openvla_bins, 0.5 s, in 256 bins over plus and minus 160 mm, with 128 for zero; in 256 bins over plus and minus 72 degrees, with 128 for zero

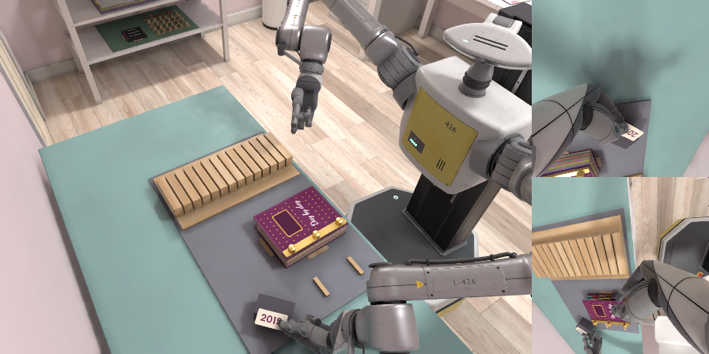R 75 -133 1053, -22 83 -51, 3 53 85, 0, tips 17 39 134, 17 63 135, 7 47 80, -11 43 71. L 39 299 811, -88 -18 44, -19 -71 -68, 0, tips 18 -46 133, 18 -55 135, 7 -47 76, -11 -44 67. Base. Camera 853, 1 -67 -75

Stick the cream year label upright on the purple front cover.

128 128 128 128 128 128 0 128 128 128 128 128 128 128 128 128 128 128 128 127 126 125 121 146 112 0 128 129 129 128 128 128 128 128 124 128 127 124 128 128 128
